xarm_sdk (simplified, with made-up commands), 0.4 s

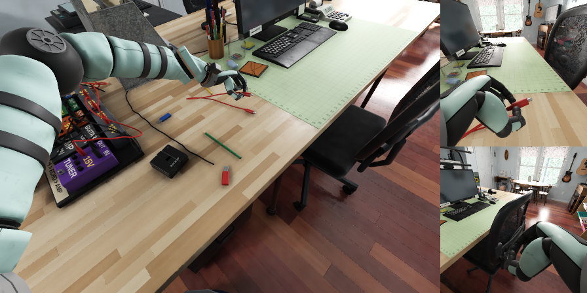R 496 -422 301, 27 58 -77, 91 -42 0, 0, tips 14 34 90, 16 44 91, 6 37 57. L 691 110 100, -14 -65 -75, -98 22 0, 2, tips 15 -29 90, 15 -49 91, 5 -38 52. Base. Head 16 38. Camera 196 23 480, 59 22 -78, 27 -96 -7
right.set_servo_cartesian([496.1, -421.7, 300.6, -180.0, -40.1, 65.1])
right.set_gripper_position(0)
right.move_thumb(14.4, 34.0, 89.8)
right.move_index(15.9, 43.6, 91.1)
right.move_middle(5.8, 37.2, 56.5)
left.set_servo_cartesian([691.4, 110.4, 99.7, -179.9, -41.8, -102.7])
left.set_gripper_position(20)
left.move_thumb(15.0, -28.9, 89.8)
left.move_index(15.3, -48.8, 90.8)
left.move_middle(5.4, -37.9, 52.2)
base.move(0.0, 0.0, 0.0)
head.move(16.1, 38.2)

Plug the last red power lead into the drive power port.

right.set_servo_cartesian([496.3, -421.7, 300.4, -180.0, -40.0, 65.1])
right.move_thumb(14.7, 35.3, 89.5)
right.move_index(15.9, 41.8, 90.2)
right.move_middle(5.8, 37.2, 56.7)
left.set_servo_cartesian([690.7, 110.2, 158.5, -180.1, -41.8, -102.8])
left.set_gripper_position(0)
left.move_thumb(15.0, -33.8, 87.8)
left.move_index(15.8, -43.7, 89.1)
left.move_middle(5.5, -37.7, 52.3)
head.move(16.0, 38.2)
